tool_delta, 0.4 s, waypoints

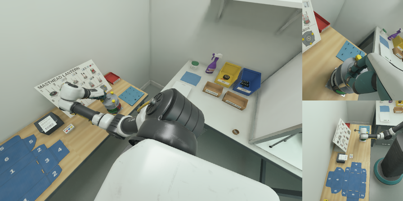R -354 578 428, -2 100 2, 60 -1 80, 0, tips 26 46 120, 24 57 126, 6 60 126, -10 42 57, -22 41 52. Base. Head -69 54. Camera 1553, 0 81 59, 100 0 0

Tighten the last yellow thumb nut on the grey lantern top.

R496498502500498501504t489491503i499497499m500496498r500499504l500499503 B500500500 E500500
